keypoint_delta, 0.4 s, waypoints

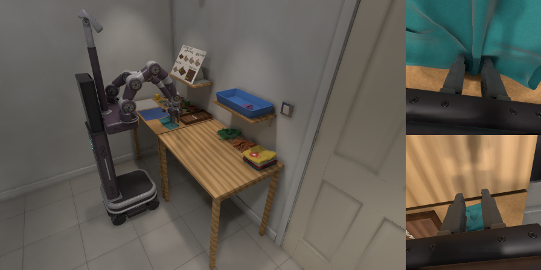R -201 828 1634, -5 99 9, -84 1 -54, 27. L -259 938 1857, 0 100 0, -54 0 84, 29. Base. Camera 951, 1 50 86, 100 -2 0

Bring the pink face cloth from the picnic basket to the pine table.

R500500500 L501503498496500506504500493
